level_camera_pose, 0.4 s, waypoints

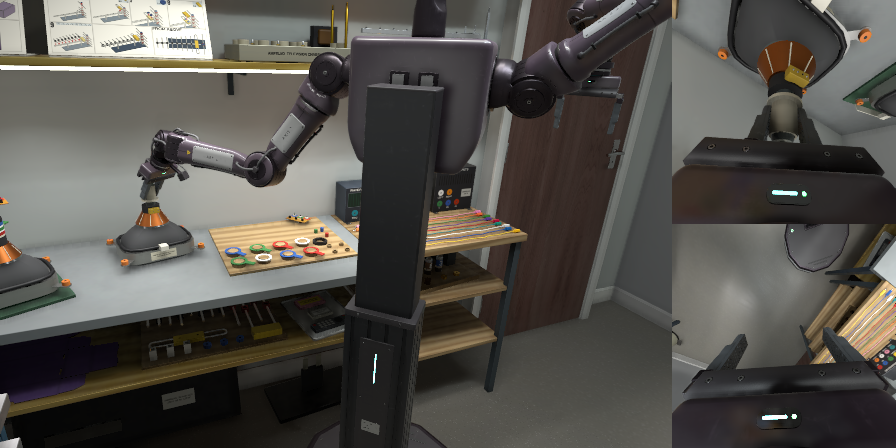R 621 157 1142, 0 100 1, -84 -1 55, 110. L -587 450 1400, -46 85 24, -46 0 -89, 36. Base. Camera 661, 1 36 93, 100 -3 0
R655539536500600501416499555110 L353612600454585524454500411036 B500500500

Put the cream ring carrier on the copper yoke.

R654539536500600500416500555110 L354619600455586523454499411000
